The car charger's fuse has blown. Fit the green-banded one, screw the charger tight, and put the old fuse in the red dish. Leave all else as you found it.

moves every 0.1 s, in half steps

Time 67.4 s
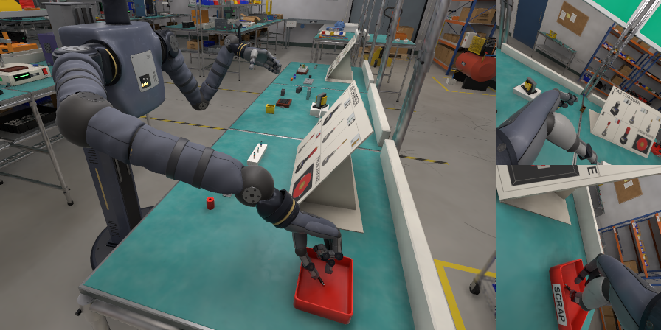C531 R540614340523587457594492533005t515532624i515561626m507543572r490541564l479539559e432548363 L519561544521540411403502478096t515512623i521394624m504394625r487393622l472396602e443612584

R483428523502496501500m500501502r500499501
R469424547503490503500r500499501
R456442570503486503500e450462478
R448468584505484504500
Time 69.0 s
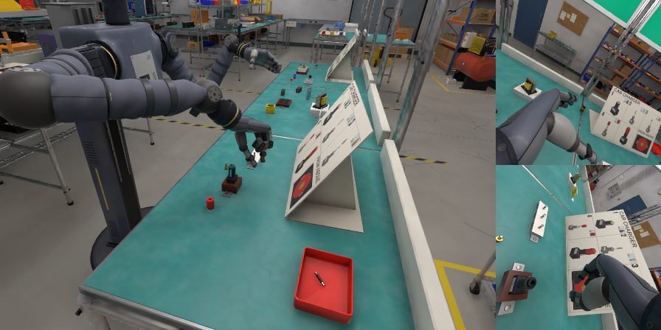C531 R510594410529593477573494568006t515532624i515561626m507544575r490540566l479539559e418538357 L519561544521540411403502478096t515512623i521394624m504394625r487393622l472396602e443612584

R503504608505484504500e568494525
R503504608505484504500e570488530
R505504609506484502500
R506506607504484502500
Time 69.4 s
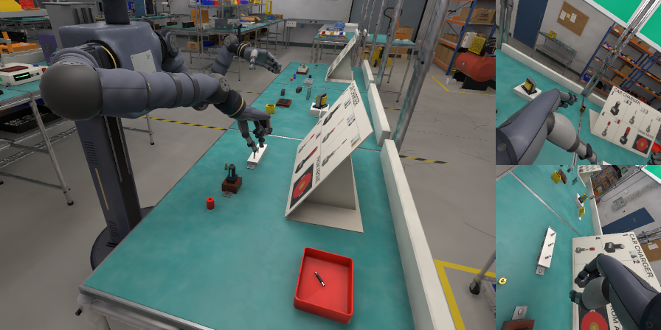C531 R511595436529594485563493577006t515532624i515561626m507544575r490540566l479539559e433536363 L519561544521540411403502478096t515512623i521394624m504394625r487393622l472396602e443612584

R506504607504484502500
R505510605505484504500
R505530594506484502500e565514552
R503554578506486502500
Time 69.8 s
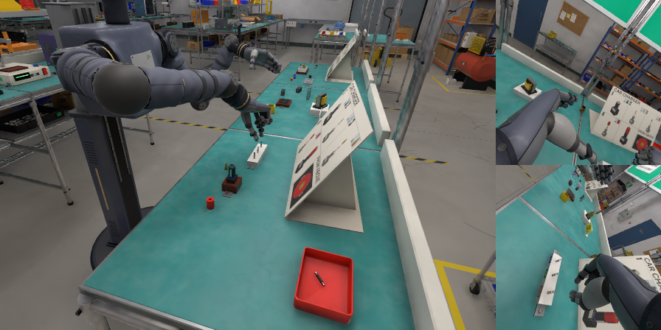C531 R512598459529595491554492584006t515532624i515561626m507544575r490540566l479539559e448538374 L519561544521540411403502478096t515512623i521394624m504394625r487393622l472396602e443612584

R502560551504488502500
R501552529502490501500
R500528511
R499510502
